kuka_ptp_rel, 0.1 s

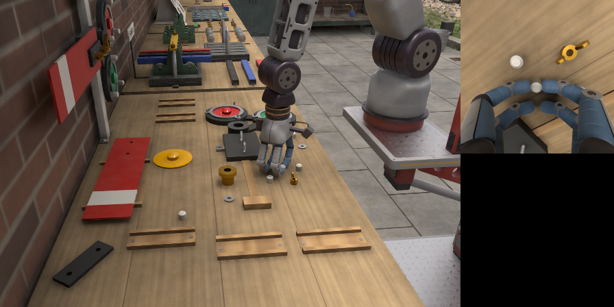R joints -19 31 135 1 14 -39, 640 127 -1, -1 0 -100, 54 84 0, 13, tips 19 -16 131, 18 14 131, -18 12 131, -18 -12 131. Torso joints 404. Base. Camera 833 1011 522, -8 -88 -47, -100 9 -1

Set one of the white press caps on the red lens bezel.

GRIP(0.0)
SET_thumb({thumb_x 0.0, thumb_y 2.4, thumb_z -1.2})
SET_index({index_x 0.0, index_y -3.3, index_z -1.6})
SET_middle({middle_x 0.0, middle_y -3.3, middle_z -1.7})
SET_ring({ring_x 0.0, ring_y 4.0, ring_z -1.7})
